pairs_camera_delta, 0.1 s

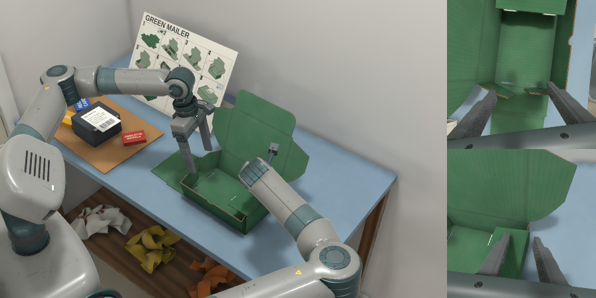R 136 111 1576, 21 18 96, 83 49 -28, 44. L -70 26 1651, 18 79 59, -43 60 -67, 97. Base. Camera 1237, 0 -74 -67

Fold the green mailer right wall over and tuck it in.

R: position x=+0 y=+1 z=+1 rotation rx=-0.2 ry=+0.0 rz=+0.0 grip=-1 | L: position x=-3 y=+3 z=-1 rotation rx=+1.2 ry=+9.8 rz=+10.6 | base forward=+0 left=+0 turn_left=+0.0
